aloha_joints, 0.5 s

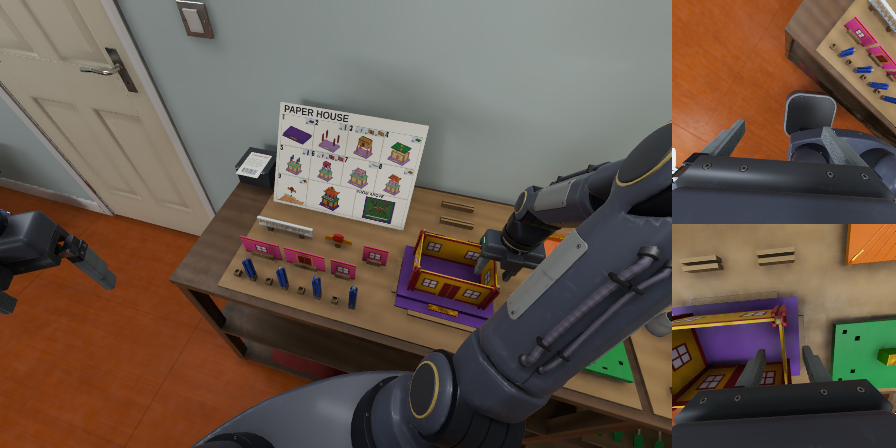R joints 30 13 -20 113 -14 41 -6, 283 -477 104, 0 0 -100, -55 -83 0, 52. L joints -17 -8 -8 100 -21 91 9, 324 277 362, 0 0 -100, 0 -100 0, 110. Torso joints 478. Base. Camera 44 -22 726, 60 -18 -78, -29 -96 0
[-0.293, -0.139, -0.133, 1.745, -0.364, 1.593, 0.165, 1.00, 0.520, 0.226, -0.343, 1.973, -0.238, 0.709, -0.099, 0.47, 0.478, 0.000, 0.000, 0.000]

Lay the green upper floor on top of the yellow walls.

[-0.293, -0.138, -0.132, 1.745, -0.364, 1.593, 0.165, 1.00, 0.510, 0.103, -0.351, 1.920, -0.250, 0.877, -0.134, 0.47, 0.478, 0.000, 0.000, 0.000]
